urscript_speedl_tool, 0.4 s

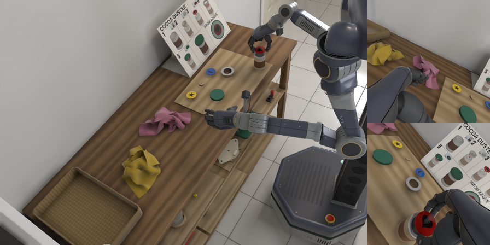R 201 1128 1314, 0 100 0, -97 0 24, 45, tips 15 16 124, 24 77 126, 6 76 125, -10 41 63, -21 39 57. L -10 1083 917, -6 57 82, 100 0 8, 96, tips 15 12 123, 21 -106 124, 4 -106 125, -13 -107 122, -28 -104 102. Base. Camera 2053, -12 77 62, 99 15 0

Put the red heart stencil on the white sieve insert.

speedl(in_tool([0.001, 0.001, 0.035, 0.00, 0.00, 0.00]), a=5) # right
rq_move(174) # right
set_thumb([0.000, 0.000, 0.000]) # right
set_index([0.000, 0.000, 0.000]) # right
set_middle([0.000, 0.000, 0.000]) # right
set_ring([0.000, 0.000, 0.000]) # right
set_little([0.000, 0.000, 0.000]) # right
speedl(in_tool([0.000, 0.000, 0.000, 0.00, 0.00, 0.00]), a=5) # left
rq_move(0) # left
set_thumb([0.000, 0.000, 0.000]) # left
set_index([0.000, 0.000, 0.000]) # left
set_middle([0.000, 0.000, 0.000]) # left
set_ring([0.000, 0.000, 0.000]) # left
set_little([0.000, 0.000, 0.000]) # left
set_base([0.000, 0.000, 0.000])
